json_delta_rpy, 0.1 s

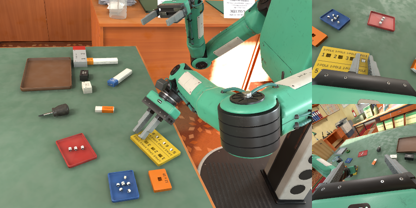R 547 -104 264, 66 70 -27, 64 -72 -28, 110. L 588 192 25, 59 43 -68, 58 -81 -1, 22. Camera 633 820 568, -10 -82 -57, -99 6 10

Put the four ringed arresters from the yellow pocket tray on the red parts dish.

{"left": {"position": {"x": 0.1, "y": -0.5, "z": 0.0}, "grip": 0.07}}
